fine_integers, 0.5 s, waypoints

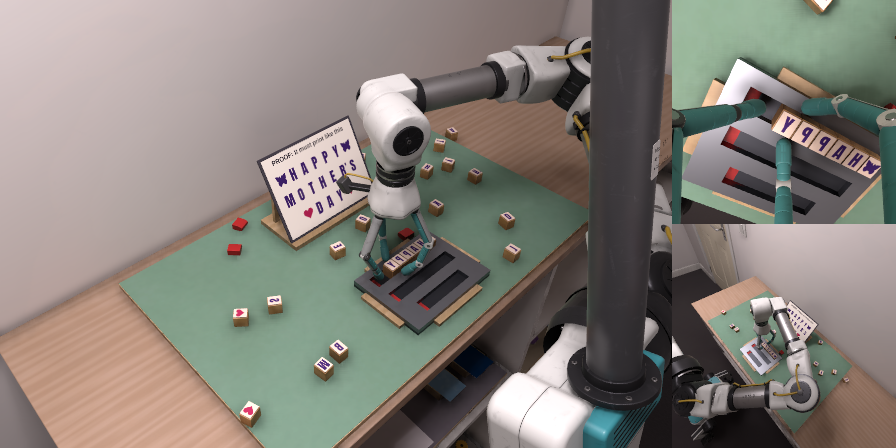R 476 -121 40, 0 -3 -100, -1 -100 3, 39, tips 0 -26 200, 22 12 199, -22 12 199. Base. Camera 17 447 780, 54 -52 -66, -69 -72 0
47641,-12109,3969,31066,-93,-2,3863,0,-2590,19953,2246,1245,19910,-2233,1245,19933,0,0,0

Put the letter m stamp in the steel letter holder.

46967,-10181,6555,31068,-92,11,3876,0,-2631,19966,2203,1172,19903,-2228,1181,19927,1,-53,-1
